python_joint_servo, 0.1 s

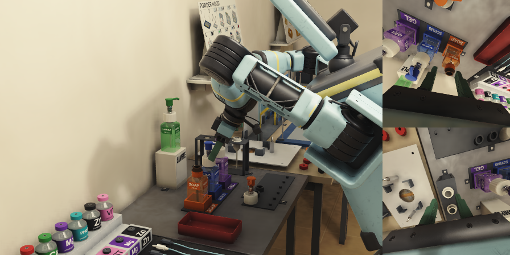R joints 134 54 -106 101 -80 86 -134, 512 -305 964, -1 0 -100, 1 100 0, 43. L joints 149 9 -120 113 85 -63 113, 482 19 963, 44 3 -90, -16 99 -4, 44. Torso joints 404. Base. Camera -62 1424 1491, 39 -88 -28, -92 -40 -2
right.servo_j([2.333, 0.937, -1.858, 1.763, -1.405, 1.496, -2.342])
right.gripper.move(0.043)
left.servo_j([2.606, 0.154, -2.098, 1.964, 1.481, -1.092, 1.969])
left.gripper.move(0.044)
torso.move(0.404)
base.move(0.000, 0.000, 0.000)

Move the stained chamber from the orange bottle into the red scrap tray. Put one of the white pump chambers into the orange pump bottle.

right.servo_j([2.331, 0.935, -1.858, 1.761, -1.405, 1.495, -2.342])
left.servo_j([2.579, 0.211, -2.118, 1.982, 1.335, -1.079, 1.889])
left.gripper.move(0.042)
